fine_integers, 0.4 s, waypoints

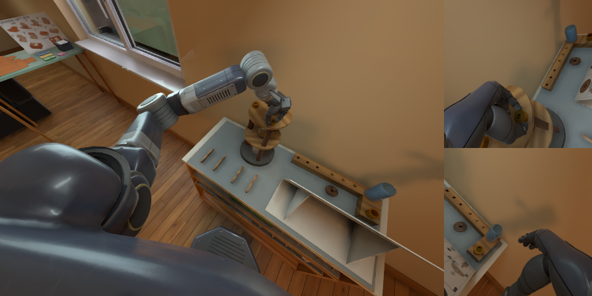R 392 -572 301, 0 0 -100, 100 0 0, 96, tips 15 -12 123, 21 106 124, 4 106 125, -13 107 122, -28 104 102. L 547 7 324, 0 0 -100, -74 67 0, 12, tips 15 -27 124, 16 -65 125, 7 -44 69, -10 -42 62, -21 -41 56. Base. Head 23 55. Camera 100 27 723, 53 23 -82, 39 -92 0
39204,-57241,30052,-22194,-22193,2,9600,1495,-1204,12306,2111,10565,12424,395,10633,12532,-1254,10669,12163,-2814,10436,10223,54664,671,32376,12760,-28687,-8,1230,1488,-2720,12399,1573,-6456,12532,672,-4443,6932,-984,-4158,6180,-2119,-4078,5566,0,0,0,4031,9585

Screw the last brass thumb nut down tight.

39217,-57236,30046,-22196,-22195,16,9600,1492,-1200,12307,2112,10562,12425,393,10631,12533,-1256,10666,12164,-2816,10434,10224,54673,668,32381,12759,-28686,-3,0,1140,-3925,12141,1909,-5269,12232,664,-4453,6871,-996,-4155,6099,-2084,-4081,5574,-12,-14,-3,4025,9587
